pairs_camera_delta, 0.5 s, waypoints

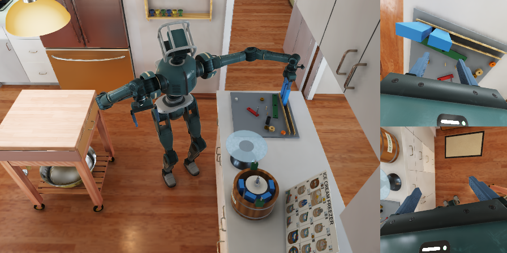R -230 -26 1580, 22 88 41, -97 25 -3, 110. L 677 -293 2050, 0 68 74, 6 73 -68, 64. Base. Camera 1507, 0 -68 -73

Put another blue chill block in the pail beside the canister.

R: position x=+0 y=+0 z=+0 | L: position x=+23 y=-10 z=+13 rotation rx=-0.5 ry=+4.7 rz=+4.7 grip=-3 | base forward=+0 left=+0 turn_left=+0.0
